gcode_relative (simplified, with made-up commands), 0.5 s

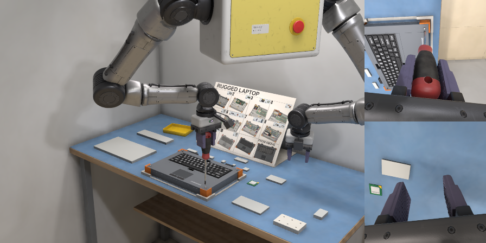R 171 -281 119, 14 -11 -98, -62 -79 0, 52. L 205 78 216, 0 1 -100, -29 96 1, 31. Base. Camera -1154 623 829, 89 -30 -34, -32 -95 -1

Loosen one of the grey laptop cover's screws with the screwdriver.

T2 G91 G1 X1.7 Y0.3 Z-4.0 A0.1 B-0.1 C-64.8 S0.0
